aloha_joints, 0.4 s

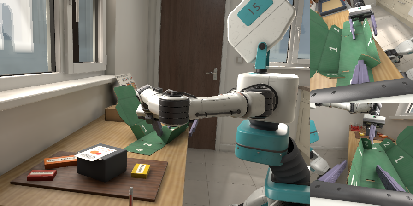R joints 67 55 -84 95 -34 53 -86, 443 -71 799, -8 92 -39, 100 9 -1, 112. L joints 87 54 -87 103 -65 60 -45, 469 102 831, 4 -64 -77, -100 -6 -1, 0. Torso joints 210. Base. Camera -40 1168 1163, 45 -88 -16, -89 -46 3
[1.515, 0.942, -1.516, 1.798, -1.135, 1.052, -0.784, 0.00, 1.174, 0.960, -1.460, 1.655, -0.600, 0.932, -1.507, 0.87, 0.210, 0.000, 0.000, 0.000]

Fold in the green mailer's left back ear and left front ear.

[1.565, 0.904, -1.527, 1.810, -1.163, 1.101, -0.695, 0.00, 1.185, 0.944, -1.493, 1.634, -0.623, 0.950, -1.451, 0.87, 0.208, 0.000, 0.000, 0.000]
